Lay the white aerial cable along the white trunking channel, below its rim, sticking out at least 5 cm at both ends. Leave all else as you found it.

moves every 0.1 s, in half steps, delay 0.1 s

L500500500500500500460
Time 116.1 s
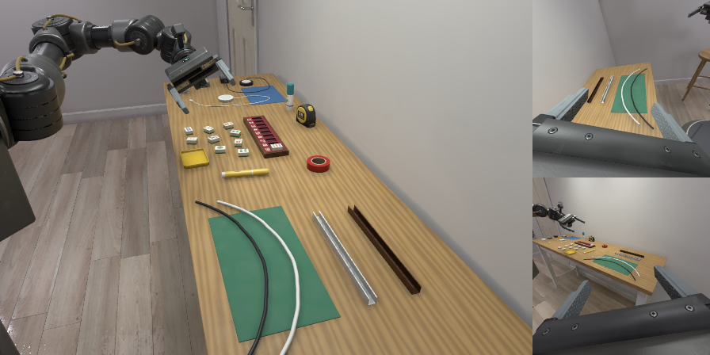C532 R423571287567516573574474438110e340603213 L465571449547531417415542468110e363552502

L503506495500496504460
L511514486503490511460
L523530469503484518460
L534548455505480524460
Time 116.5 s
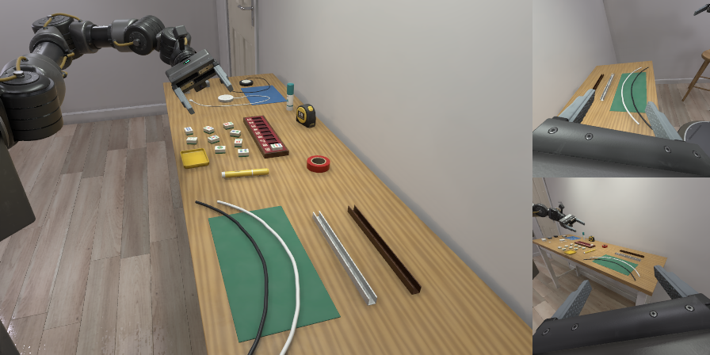C532 R423571287567516573574474438110e340603213 L467573447549534420415538464081e364551502

L540562444505476526460
L541570443506476529470
L538572443506476529500
L537574445506474529500
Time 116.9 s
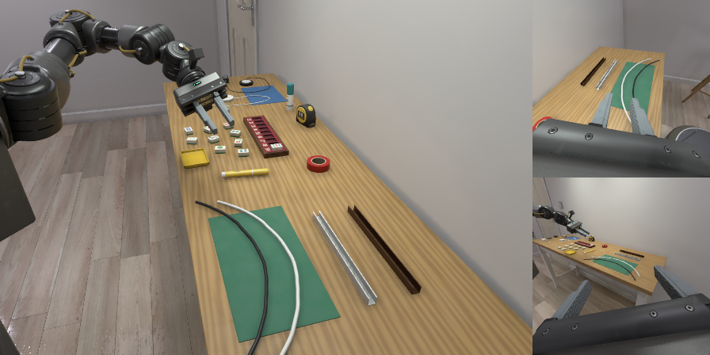C532 R423571287567516573574474438110e340603213 L474584437553545428415525453031e374549504

L535578449506474529500
L534580450506474529500
L530578457507474527500
L523570465505476526500
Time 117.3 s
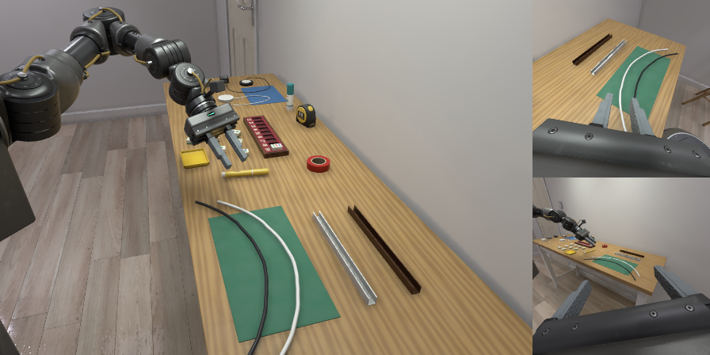C532 R423571287567516573574474438110e340603213 L482602424554561442422509438029e394547504

L516554477505480524500
L510536487504484516500
L504518493502490508500
L499506497
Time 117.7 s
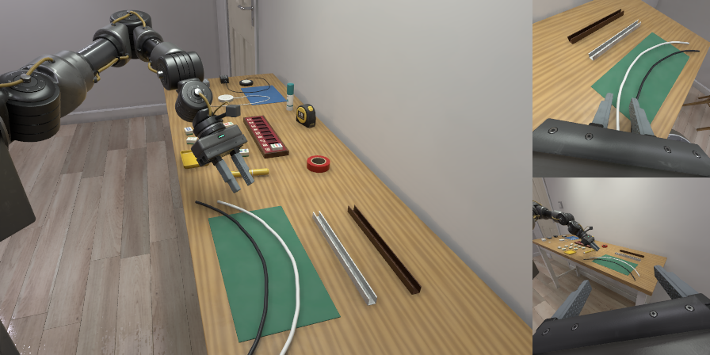C532 R423571287567516573574474438110e340603213 L485613420551571451431500428029e411549502

hold
hold
L504504498
L514520488502502501500
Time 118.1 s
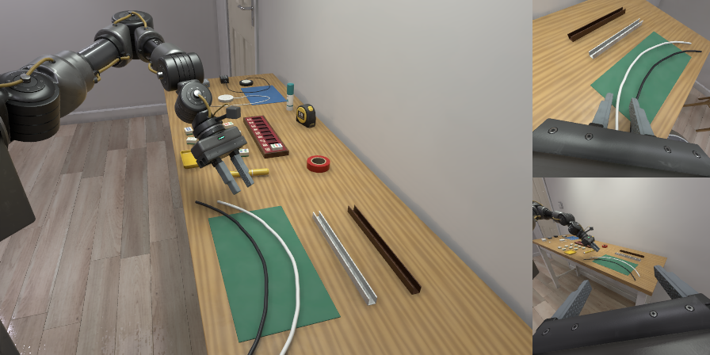C532 R423571287567516573574474438110e340603213 L484613420551571452431500427029e412549502

L527538479
L529552475
L527558479
L514546488500500500500
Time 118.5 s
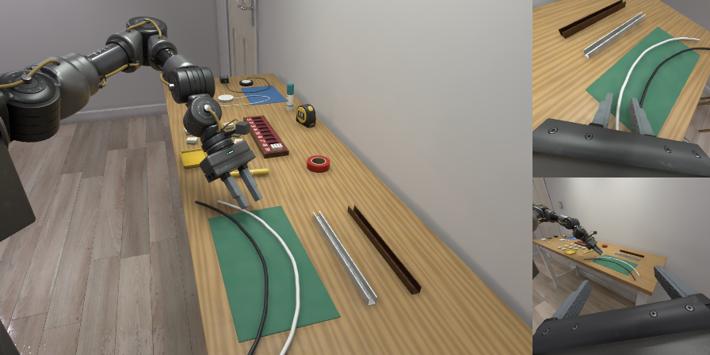C532 R423571287567516573574474438110e340603213 L489622415550572452431500428029e420553500

L506530494
L501512498
hold
hold
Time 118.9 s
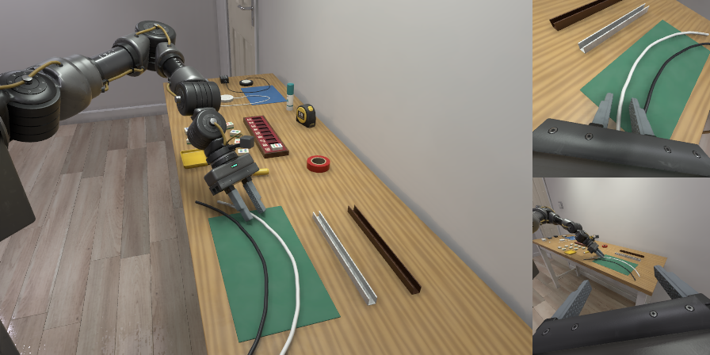C532 R423571287567516573574474438110e340603213 L491627414550572452431500428029e425555498

L500500500500500500470
hold
hold
hold
hold
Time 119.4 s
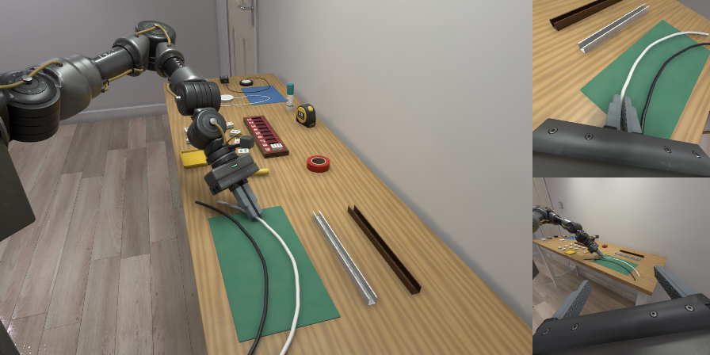C532 R423571287567516573574474438110e340603213 L491627414550572452431500428005e425555498

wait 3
L501492498
L506482494
L516468484500502500500
L528456472502504501500
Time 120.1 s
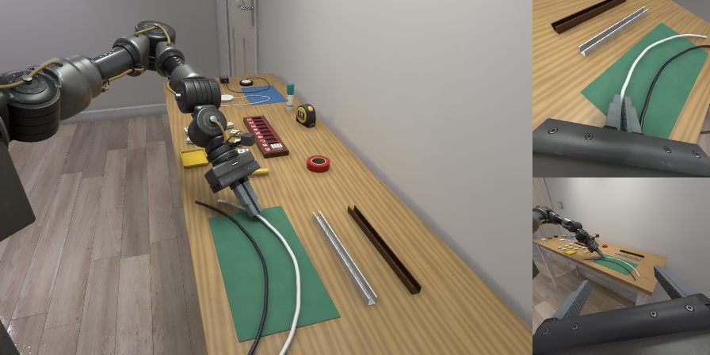C532 R423571287567516573574474438110e340603213 L492625413550572452430500428005e425555498

L542452457503508502500
L554452444503510502500
L565460434505514503500
L570468428505516503500
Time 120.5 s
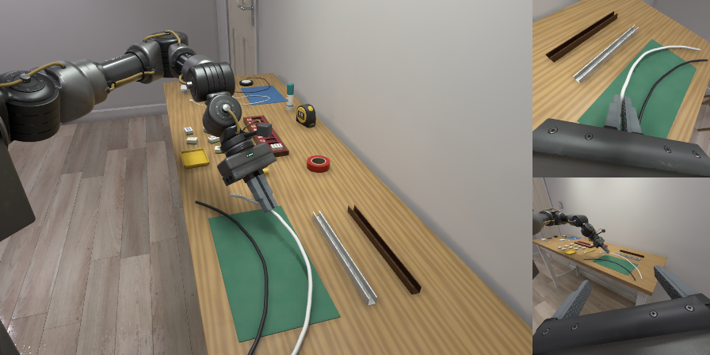C532 R423571287567516573574474438110e340603213 L501615404546573450426500432005e435559493

L574478425507520504500e602528425
L574486425507520504500e598518416
L572492424507520504500
L572500424507520504500
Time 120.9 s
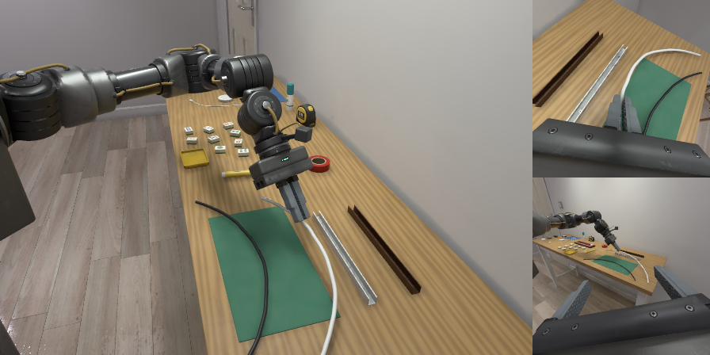C532 R423571287567516573574474438110e340603213 L515611388536577447417501444005e456565478

L574506423505520503500
L571514426505520503500
L567522433508518502500
L561528441508518502500
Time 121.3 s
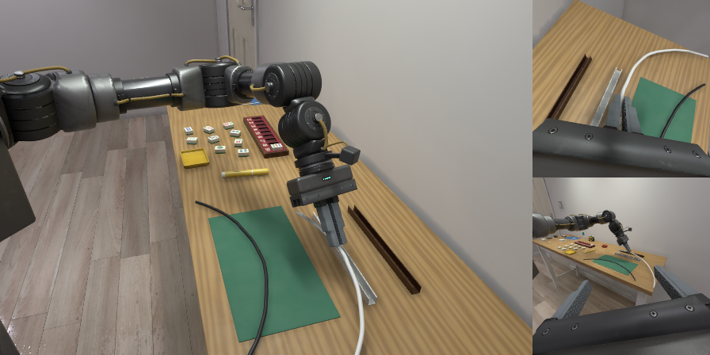C532 R423571287567516573574474438110e340603212 L530613372526580446410500457005e471567457

L547530451506514501500
L535528465504512500500
L523524481503508499500
L515516490500504500500
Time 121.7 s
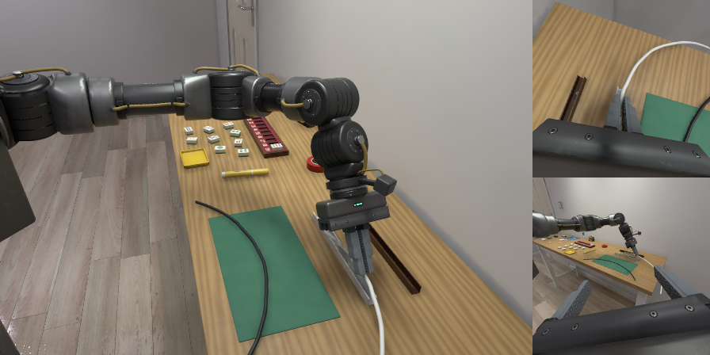C532 R423571287567516573574474438110e340603213 L539619362519583447406500467005e479567439

hold
hold
hold
L498512499513500505500
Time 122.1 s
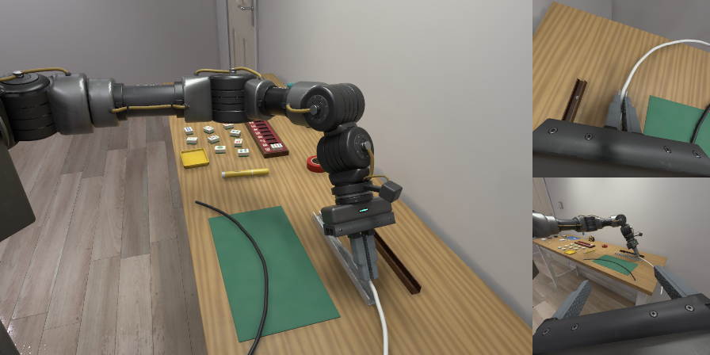C532 R423571287567516573574474438110e340603213 L540620361518583447405500468005e480567436

L498522499524500510500e515468444
L499516502519500507500e513470461
L496506514509500501500e502486501
L489502535501502498500e490498536
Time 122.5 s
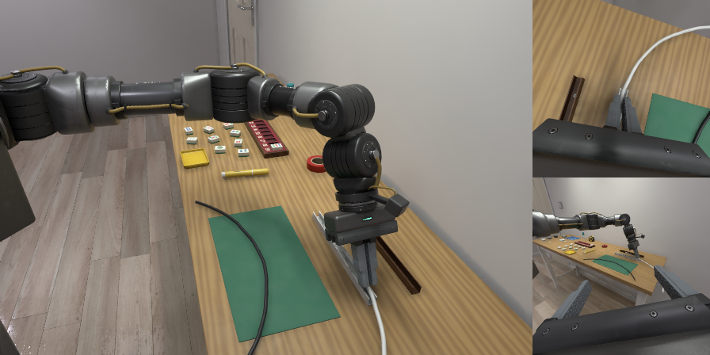C532 R423571286567516573574474438110e340603213 L540623362514589457405500468005e482563429

L485500549497502498500
L480502565494502499500
L475500574492504498500
L473498586488504497500
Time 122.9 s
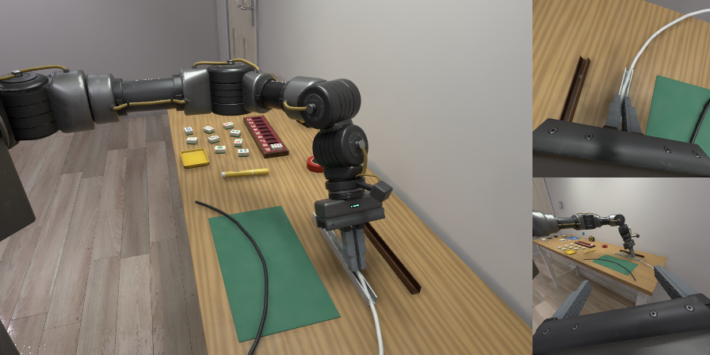C532 R423571287567516573574474438110e340603213 L537624371515588455405500469005e479564439

L471498592484504495500
L471498592480504495500
L469498591480504495500
L469498591481504496500
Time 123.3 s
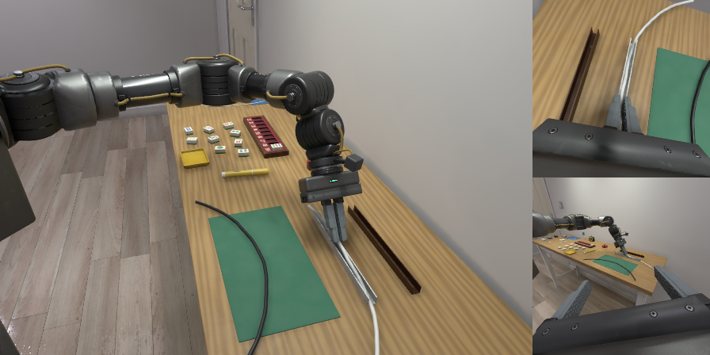C532 R423571287567516573574474438110e340603213 L531623391517581444404500471005e469566460

L470498589484502495500
L473498586486500496500
L475500583489500496500
L479500571492500498500
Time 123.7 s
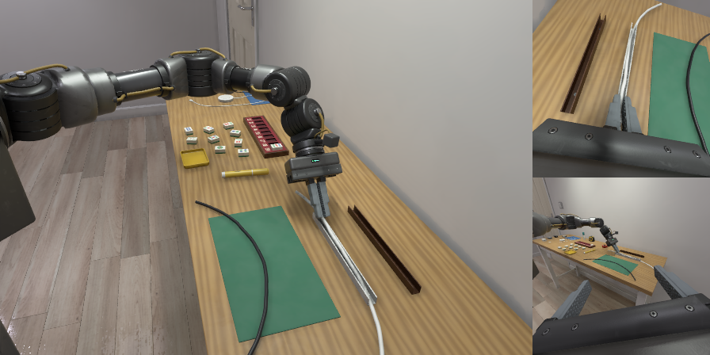C532 R423571287567516573574474438110e340603213 L526623410519574435404500472005e456567477

L483500557
L488500537
L491502523
L495510516
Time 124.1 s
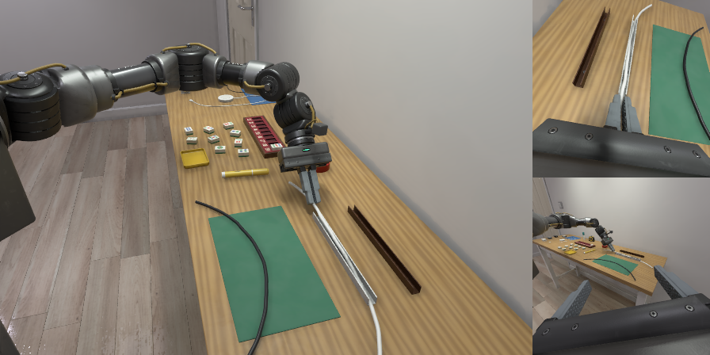C532 R423571287567516573574474438110e340603213 L523623420519572433404500472005e449565484

L497520512
L498522508
L498516503
L499508502
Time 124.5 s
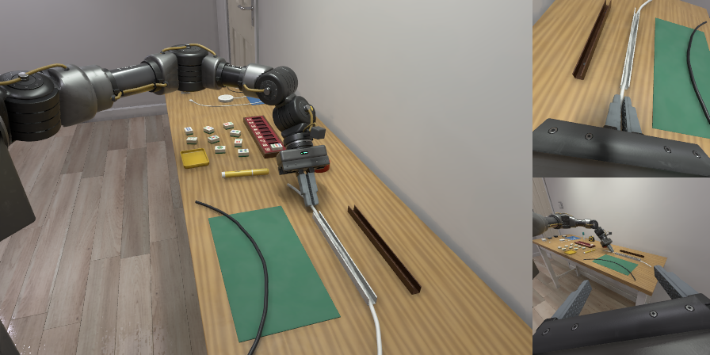C532 R423571287567516573574474438110e340603213 L522627423519572433404500472005e448565484

hold
hold
L498500499498500499519
hold
L500500500
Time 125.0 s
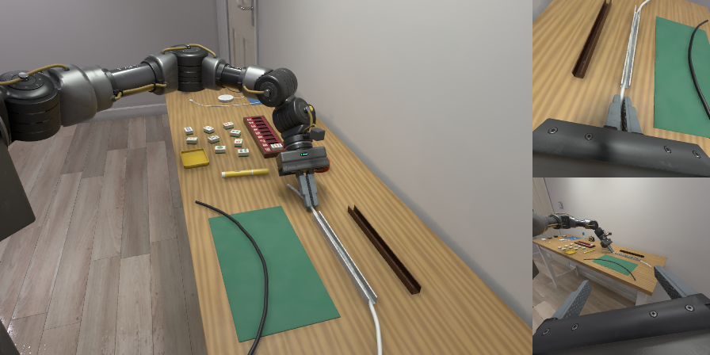C532 R423571287567516573574474438110e340603213 L522627423519572433404500472005e448566485

hold
L500498500500500500521
L498486503
L494468510500500500521
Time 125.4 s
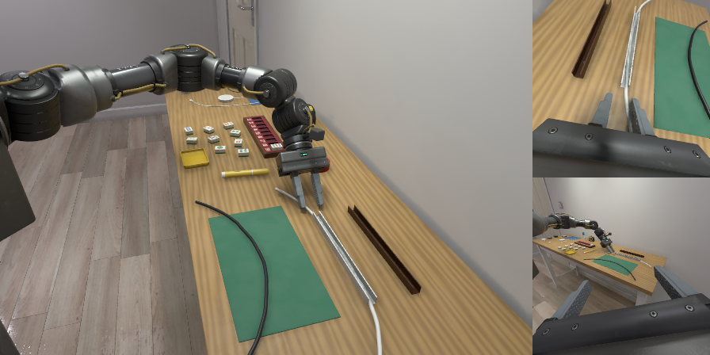C532 R423571287567516573574474438110e340603213 L522627423519572433404500472038e447566485

L482444522
L471424534
L463416543
L464422546
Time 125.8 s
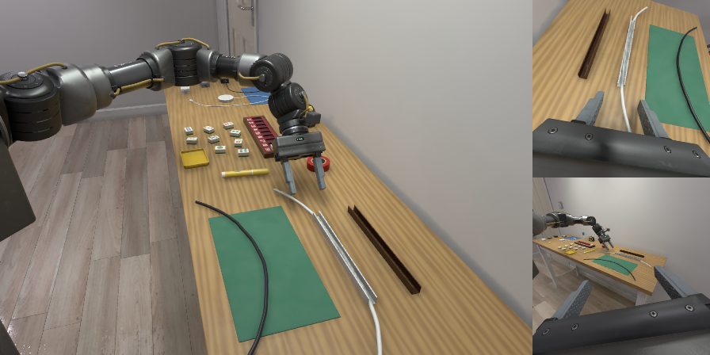C532 R423571287567516573574474438110e340603213 L519617427520572433404500472059e443562488

L472442539
L484462528
L493482512
L498494503
